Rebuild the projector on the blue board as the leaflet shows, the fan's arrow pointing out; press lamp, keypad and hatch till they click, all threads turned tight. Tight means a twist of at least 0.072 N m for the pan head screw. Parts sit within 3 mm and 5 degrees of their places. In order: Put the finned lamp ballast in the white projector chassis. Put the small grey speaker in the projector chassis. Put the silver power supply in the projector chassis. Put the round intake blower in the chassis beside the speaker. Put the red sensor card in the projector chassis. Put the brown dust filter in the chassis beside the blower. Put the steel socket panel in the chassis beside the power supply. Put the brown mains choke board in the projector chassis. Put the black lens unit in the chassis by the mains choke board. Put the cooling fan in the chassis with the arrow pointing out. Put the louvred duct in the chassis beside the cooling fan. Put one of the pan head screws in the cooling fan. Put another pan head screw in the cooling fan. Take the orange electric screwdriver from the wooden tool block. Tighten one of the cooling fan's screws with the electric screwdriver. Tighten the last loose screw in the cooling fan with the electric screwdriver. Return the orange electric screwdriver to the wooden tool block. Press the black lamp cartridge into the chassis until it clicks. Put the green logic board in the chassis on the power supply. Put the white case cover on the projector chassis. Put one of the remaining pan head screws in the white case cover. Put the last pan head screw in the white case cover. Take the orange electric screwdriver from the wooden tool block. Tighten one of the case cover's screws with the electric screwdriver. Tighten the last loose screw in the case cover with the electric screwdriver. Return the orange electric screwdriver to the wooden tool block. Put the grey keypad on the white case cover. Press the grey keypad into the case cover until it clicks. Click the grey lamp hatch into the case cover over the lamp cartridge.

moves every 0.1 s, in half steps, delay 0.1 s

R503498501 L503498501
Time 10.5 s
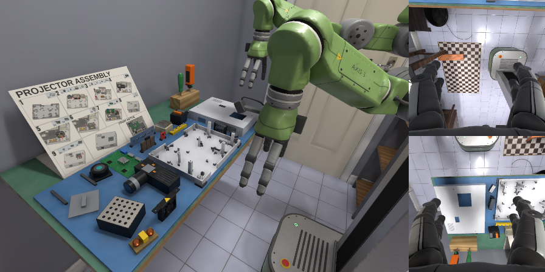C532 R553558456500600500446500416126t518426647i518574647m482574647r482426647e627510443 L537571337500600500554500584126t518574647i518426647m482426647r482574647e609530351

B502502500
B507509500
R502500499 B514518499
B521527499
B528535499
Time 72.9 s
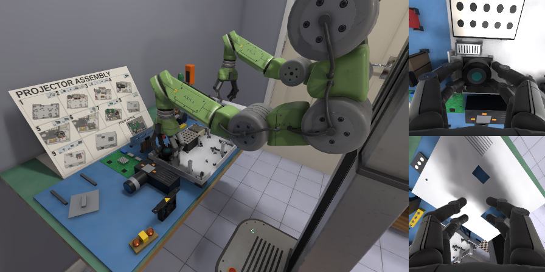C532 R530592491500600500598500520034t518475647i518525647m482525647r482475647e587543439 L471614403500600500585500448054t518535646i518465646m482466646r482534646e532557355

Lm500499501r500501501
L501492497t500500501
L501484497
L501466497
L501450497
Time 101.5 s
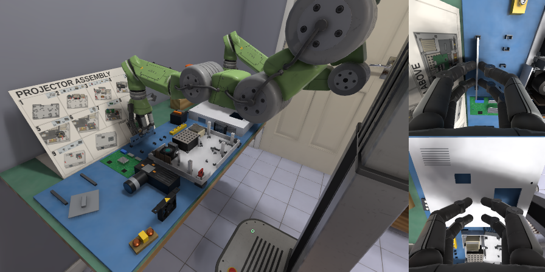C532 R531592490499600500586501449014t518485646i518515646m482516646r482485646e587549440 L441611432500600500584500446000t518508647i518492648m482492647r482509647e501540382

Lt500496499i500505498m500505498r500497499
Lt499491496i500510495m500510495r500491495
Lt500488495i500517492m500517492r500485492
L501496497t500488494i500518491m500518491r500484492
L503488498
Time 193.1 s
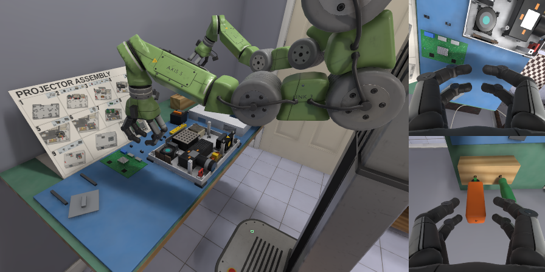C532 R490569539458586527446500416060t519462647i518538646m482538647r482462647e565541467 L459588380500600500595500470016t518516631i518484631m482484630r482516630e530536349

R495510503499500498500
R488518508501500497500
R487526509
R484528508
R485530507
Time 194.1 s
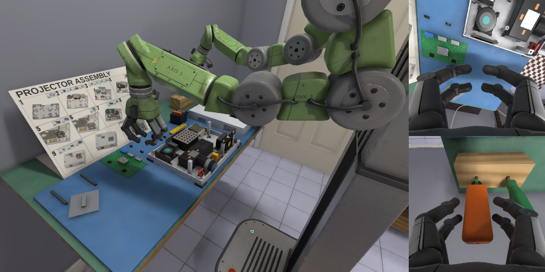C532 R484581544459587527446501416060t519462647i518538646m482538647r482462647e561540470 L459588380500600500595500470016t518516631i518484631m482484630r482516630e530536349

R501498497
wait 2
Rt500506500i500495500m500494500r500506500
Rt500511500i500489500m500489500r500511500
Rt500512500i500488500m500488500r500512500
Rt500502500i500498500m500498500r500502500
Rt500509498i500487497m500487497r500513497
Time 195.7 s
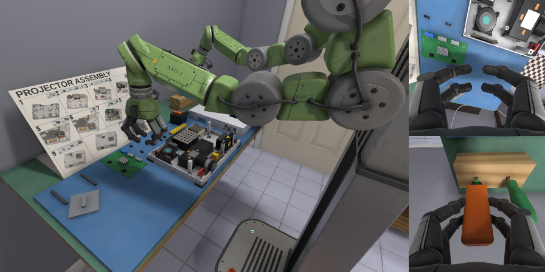C532 R484581544459587527446501416035t519475646i518526646m482525646r482474646e561540470 L459588380500600500595500470016t518516631i518484631m482484630r482516630e530536349

R502466496
R501452494
R501438494
R499432496
R501434497
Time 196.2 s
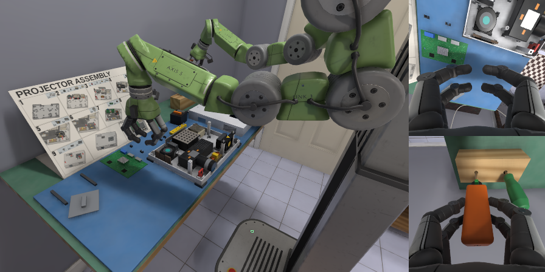C532 R484570543459587527446501416035t519475646i518526646m482525646r482474646e560536471 L459588380500600500595500470016t518516631i518484631m482484630r482516630e530536349

R502444496
R502458496
R502476496t500528488i500459480m500460480
hold
hold
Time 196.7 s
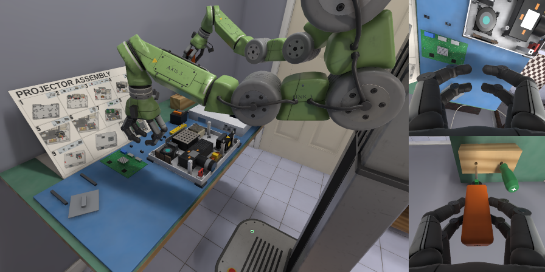C532 R484560543459587527446501416035t519475646i518526646m482525646r482474646e559532472 L459588380500600500595500470016t518516631i518484631m482484630r482516630e530536349

hold
R501492494 L502496496
R501480494e497478502 L502482496e495484503
R501462494e497460502 L501466497e495466503
R502448496e496450505 L501452497e495454503
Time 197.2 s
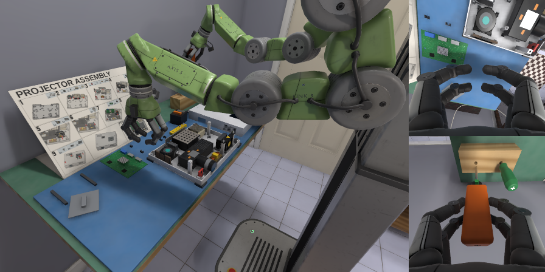C532 R484556543459587527446501416035t519475646i518526646m482525646r482474646e559528472 L459584381500600500595500470016t518516631i518484631m482484630r482516630e530533349

R502444496e494448506 L502446496e495450503
R502444496e496448505 L502448496e495452503
R502448496e497450502 L501452497e495454503
R502454496e497452502 L501458497e495456503
R501462497e498456501 L501468497e495462503
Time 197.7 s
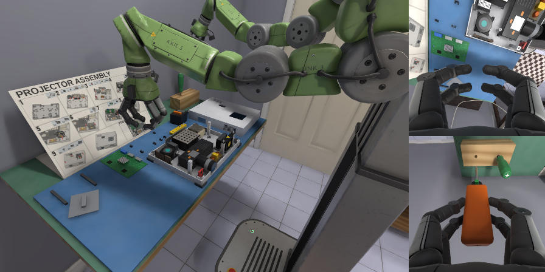C532 R484544543459587527446501416035t519475646i518526646m482525646r482474646e559516473 L459572381500600500595500470016t518516631i518484631m482484630r482516630e530520349

Re498472501 L502484496e497478502
R501492494 L502494496
hold
hold
hold
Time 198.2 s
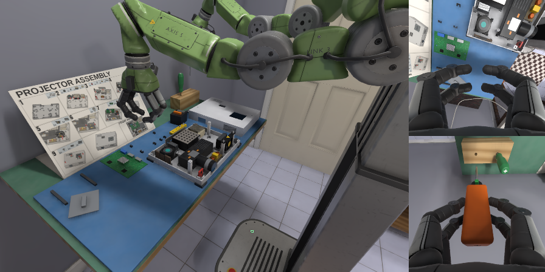C532 R484541543459587527446501416035t519475646i518526646m482525646r482474646e559513472 L459569381500600500595500470016t518516631i518484631m482484630r482516630e530517349

hold
B498494500
B494482500
B489468500
B485457500
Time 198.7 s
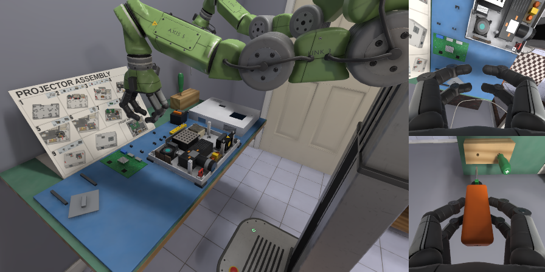C532 R490541547460587528446502416035t519475646i518526646m482525646r482474646e565513477 L465570385500600501595500470016t518516631i518484631m482484630r482516630e536517354

R518500512 B483452500
B483452500
B485458500
B489469500
B495484500
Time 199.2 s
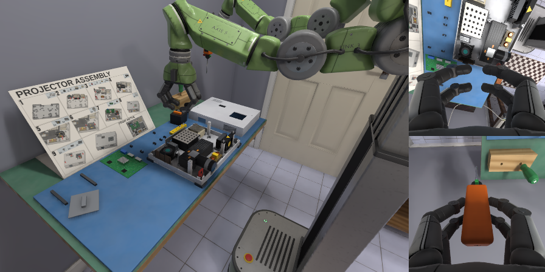C532 R511541565458587526446500416035t519475646i518526646m482525646r482474646e584513492 L486568401499600500595501470016t518516631i518484631m482484630r482516630e554517369

hold
hold
hold
hold
hold
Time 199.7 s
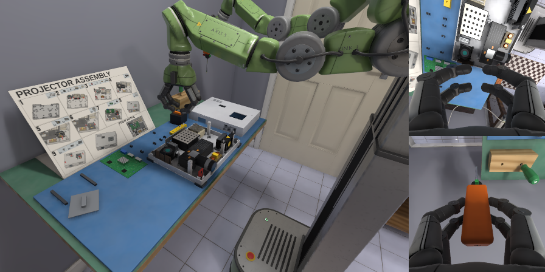C532 R508541562459587527446501416035t519475646i518526646m482525646r482474646e584513492 L484570400500600500595500470016t518516631i518484631m482484630r482516630e555517369

hold
hold
hold
hold
R499496491 L497500492
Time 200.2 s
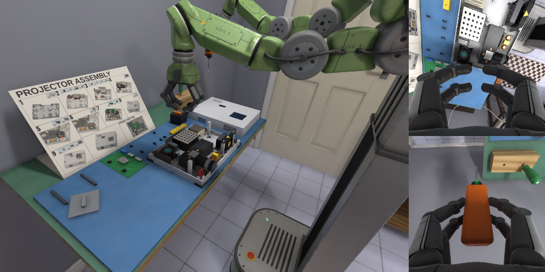C532 R510541563459587527446501416035t519475646i518526646m482525646r482474646e585513492 L485569401500600500595500470016t518516631i518484631m482484630r482516630e555517369

R504500481500498500500 L498500482
R509508466500496500500e503506493 L494498466e494518494
R512520437500492500500e504506488 L485500436e490530488
R512530411501488502500 L474500409e485524484
R510536391501486502500 L468502392e482508480
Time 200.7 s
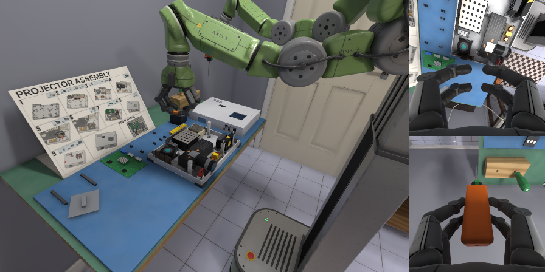C532 R511547548457587524452501412035t519475646i518526646m482525646r482474646e589519484 L480570385500600501595500470016t518516631i518484631m482484630r482516630e554521366

R510536384500486500500 L466502386
R509530382500484500500 L465500384
R512530383499484498500 L466500386
R513524384499484498500 L468498392
R515520383499484498500 L470498403
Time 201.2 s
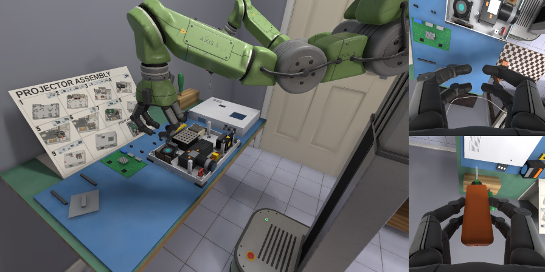C532 R513554520455587519464501407035t519475646i518526646m482525646r482474646e598532466 L471570358500600501595500470016t518516631i518484631m482484630r482516630e547521359

R514516381498484501500 L479498428497498499500
R512512380498484501500 L488498453
R513510381499484498500 L496498479498500501500
R513506381499484498500 L501498494
R513502381497482499500
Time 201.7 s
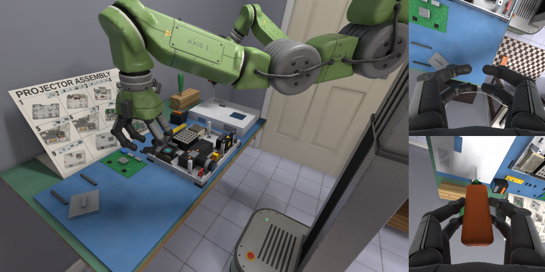C532 R516558488453587513477502403035t519475646i518526646m482525646r482474646e609538452 L468570347501600501596499471016t518516631i518484631m482484630r482516630e543521356

R514500381497482499500
R512498380500484500500t499528488i501459480m501460481r501541479
R512496380500484500500i501459480m501460481r501541479
R512496380497484499500i501459480m501460480r501541479
R513496381497484499500i501459480m501460480r501541479
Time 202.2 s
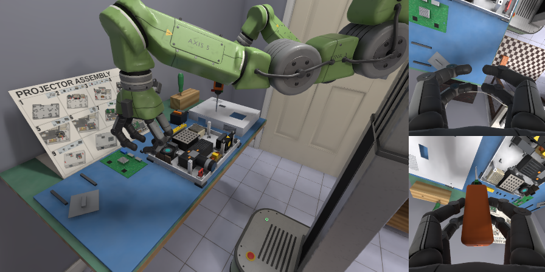C532 R519558456452587505492502400035t518475646i518526646m482525646r482474646e617540445 L468570347501600500596500471016t518516631i518484631m482484630r482516630e543521356

R514496381498482501500i501459480m501460480r501541479
R514496381498482501500i501459480m501460480r501541479
R515496380497484499500i501459480m501460480r501541479
R515498383499484498500i501459480m501460480r501541479
R512502397500484500500i501459480m501460480r501541479
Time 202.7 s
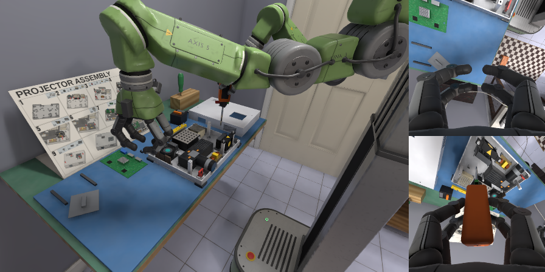C532 R522558424452588498506502400035t518475646i518526646m482525646r482474646e618540440 L468570347500600500596500471016t518516631i518484631m482484630r482516630e543521356

R509508415498488501500i501459480m501460480r501541479
R508510447497492499500i501459480m501460480r501541479
R505510475i501459480m501460480r501541479
R503506493i501459480m501460480r501541479
Ri501459480m501460481r501541479e496514498
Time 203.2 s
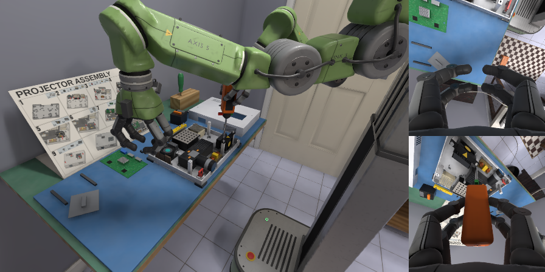C532 R523561411452588495513501401035t518475646i518526646m482525646r482474646e617541438 L468570347500600500596500471016t518516631i518484631m482484630r482516630e543521356

Ri501459480m501460481r501541479e496514498
Ri501459480m501460480r501541479
R504498499
hold
hold
R504496502 L504498502
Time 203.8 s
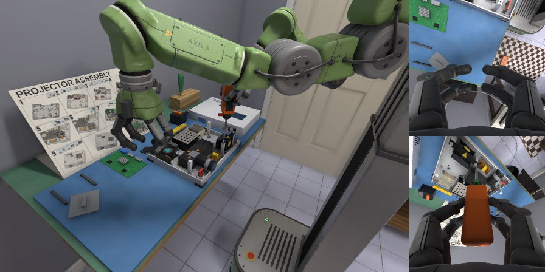C532 R523561411452588495513501401035t518475646i518526646m482525646r482474646e617542438 L468570347500600500596500471016t518516631i518484631m482484630r482516630e543521356

R506498506 L506496506
hold
hold
hold
R504498499499498503500
R506502501
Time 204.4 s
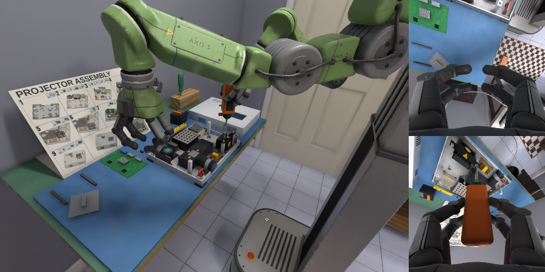C532 R524561411452587494513501401035t518475646i518526646m482525646r482474646e618542439 L468570347500600500596500471016t518516631i518484631m482484630r482516630e543521356

R506506501
R506510501498500501500
R506512501
R504510502
R503508501
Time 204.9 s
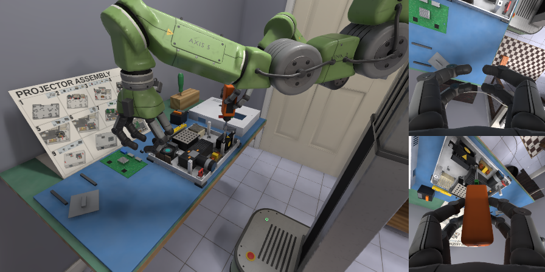C532 R524563412451587493513500401035t518475646i518526646m482525646r482474646e620543439 L468570347500600500596500471016t518516631i518484631m482484630r482516630e543521356

hold
R503508501
Ri501459479m501459479r501541478
hold
hold
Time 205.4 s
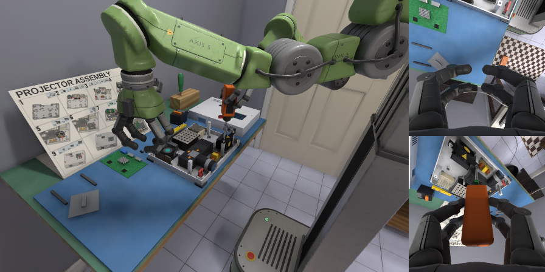C532 R524563412451587493514500401035t518475646i518526646m482526646r482475646e619543439 L468570347500600500596500471016t518516631i518484631m482484630r482516630e543521356

hold
hold
hold
hold
hold
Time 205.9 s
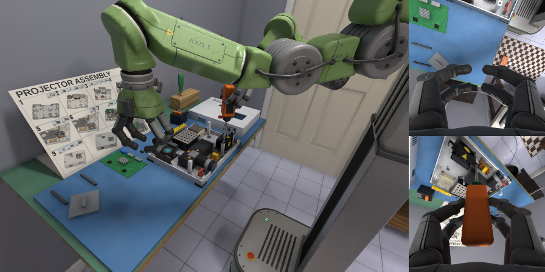C532 R524564412451587493514500401035t518475646i518526645m482526646r482475646e619544439 L468570347500600500596500471016t518516631i518484631m482484630r482516630e543521356

hold
hold
hold
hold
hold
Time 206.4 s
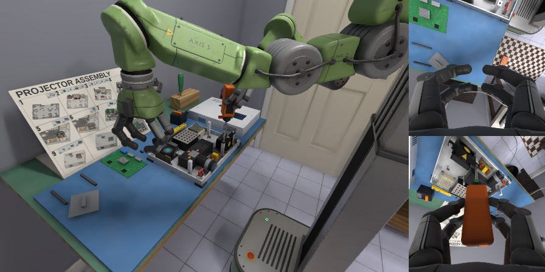C532 R524564412451587493514500401035t518475646i518526646m482526646r482475646e619544439 L468570347500600500596500471016t518516631i518484631m482484630r482516630e543521356

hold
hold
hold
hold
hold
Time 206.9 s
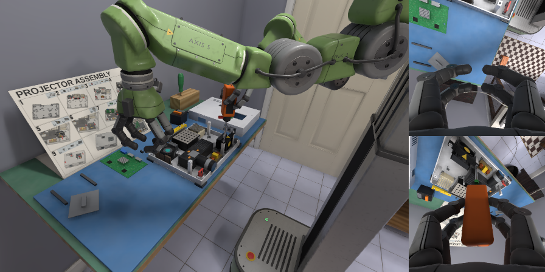C532 R524564412451587493514500401035t518475646i518526646m482526646r482475646e619544439 L468570347500600500596500471016t518516631i518484631m482484630r482516630e543521356

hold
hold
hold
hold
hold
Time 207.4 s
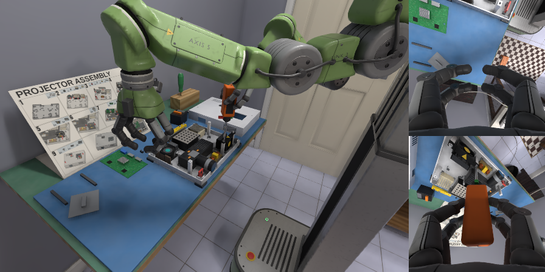C532 R524564412451587493514500401035t518475646i518526646m482526646r482475646e620544439 L468570347500600500596500471016t518516631i518484631m482484630r482516630e543521356

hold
R504508499
R504510499
R506514501
R504516502
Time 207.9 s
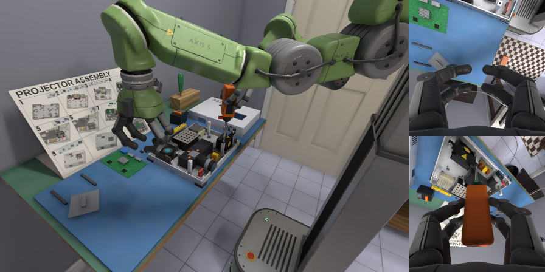C532 R524564411450587493514500401035t518475646i518526645m482526646r482475646e620544439 L468570347500600500596500471016t518516631i518484631m482484630r482516630e543521356

R504516502
hold
hold
hold
hold
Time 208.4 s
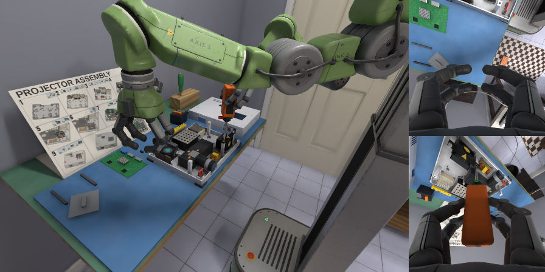C532 R524564411450587493514500401035t518475646i518526645m482526646r482475646e620544440 L468570347500600500596500471016t518516631i518484631m482484630r482516630e543521356

hold
hold
hold
hold
hold
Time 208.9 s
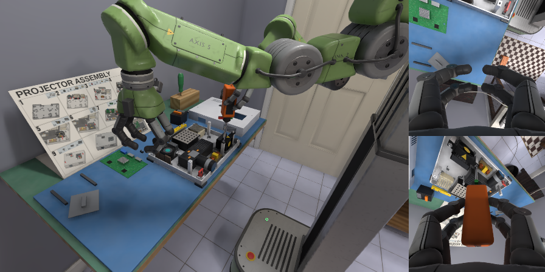C532 R524564411450587493514500401035t518475646i518526645m482526646r482475646e620544440 L468570347500600500596500471016t518516631i518484631m482484630r482516630e543521356

Rt500529487r500541479
hold
hold
hold
hold
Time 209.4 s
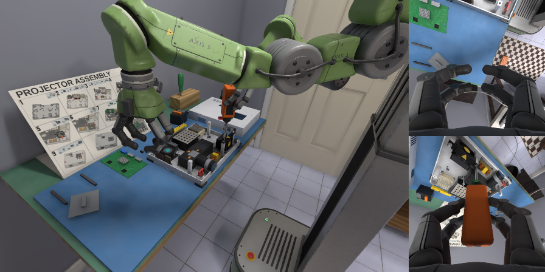C532 R524564411450587493514500401035t518474646i518525645m482526646r482475646e620544440 L468570347500600500596500471016t518516631i518484631m482484630r482516630e543521356

hold
hold
Rt501530487i500461481
hold
hold
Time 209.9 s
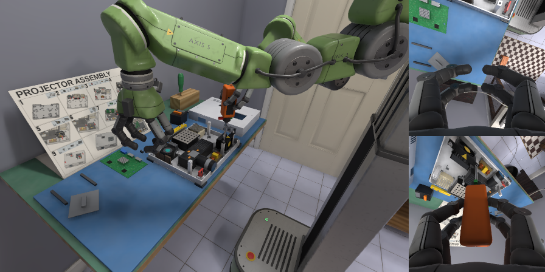C532 R524565411451587493516501401035t518473646i518524644m482526645r482475646e620544440 L468570347500600500596500471016t518516631i518484631m482484630r482516630e543521356

R506508501
R506504501i500462483
R506500501499500498500
R504496502500496500500
R504494502498492501500
R504494502498488501500i500461481
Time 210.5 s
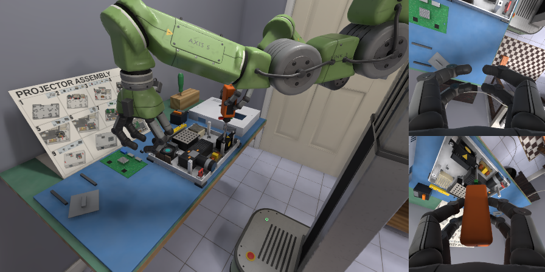C532 R524564412452587489522500402035t518474646i518526645m482526646r482475646e620544440 L468570347501600500596500471016t518516631i518484631m482484630r482516630e543521356

R504492502500490500500
R503488501
R504480499500498500500
R503472501
R503472501
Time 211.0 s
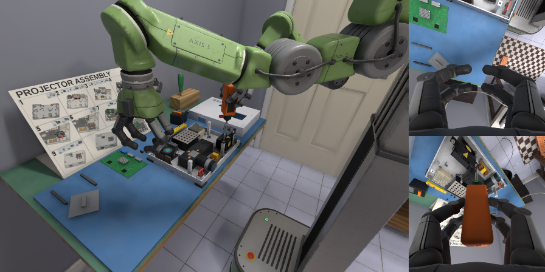C532 R524561412452587488526500403035t519475646i518526645m482525646r482475646e619543440 L468570347500600500596500471016t518516631i518484631m482484630r482516630e543521356

R503478501
hold
hold
hold
hold
R509494506500510500500
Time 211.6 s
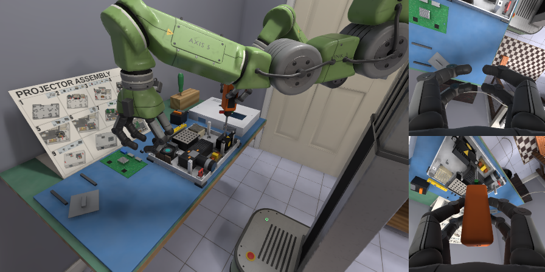C532 R524558412452587488526500403035t519475645i518526645m482525646r482475646e618542439 L468570347500600500596500471016t518516631i518484631m482484630r482516630e543521356

R515494516500522500500
R523494528500540500500
R531492540500558500500
R535492546500570500500
R537496550500572500500
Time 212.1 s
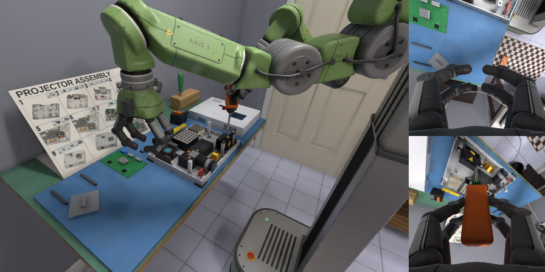C532 R530557420451587508484500401035t519475645i518526645m482525646r482475646e622542440 L468570347500600500596500471016t518516631i518484631m482484630r482516630e543521356

R532502546500566500500
R526510536500554500500
R517512522500534500500
R509512511502516499500
R505506504
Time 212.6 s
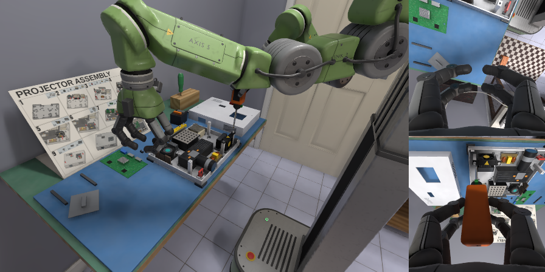C532 R535560429458587526447500415035t519475645i518526645m482525646r482475646e623542440 L468570347501600500596500471016t518516631i518484631m482484630r482516630e543521356

R504500502500502500500
hold
hold
R503500501
R503502501
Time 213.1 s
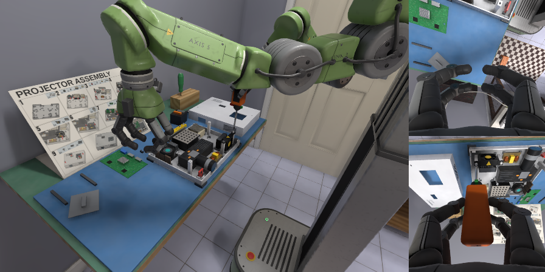C532 R535560429459587527446500416035t519475645i518526645m482525646r482475646e623542440 L468570347500600500596500471016t518516631i518484631m482484630r482516630e543521356

R503506501
R504508499
R504510499
R504510499
R503510501
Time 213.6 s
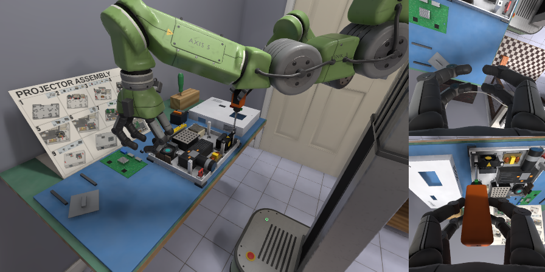C532 R535563429459587527446500416035t519475645i518526645m482525646r482475646e624543441 L468570347500600500596500471016t518516631i518484631m482484630r482516630e543521356

R503508501
R503508501
hold
hold
hold
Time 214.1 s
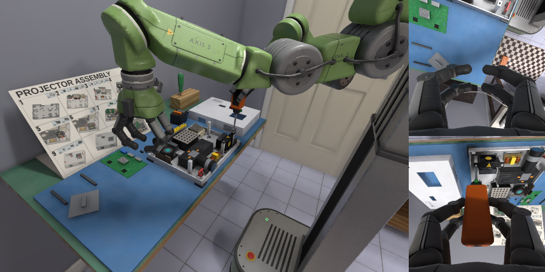C532 R535564429458587527446500416035t519475645i518526645m482526646r482475646e624543441 L468570347500600500596500471016t518516631i518484631m482484630r482516630e543521356

hold
R506508501
hold
hold
hold
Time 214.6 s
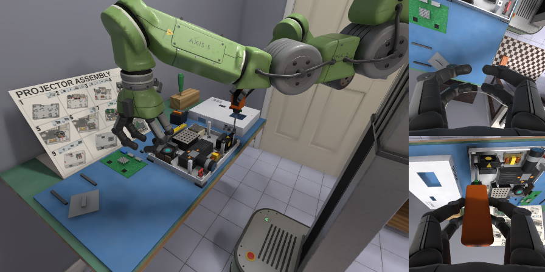C532 R535564429458587527446500416035t519475645i518526645m482526645r482475646e624543441 L468570347500600500596500471016t518516631i518484631m482484630r482516630e543521356

Ri501459480m501459479r501541478
hold
hold
hold
hold
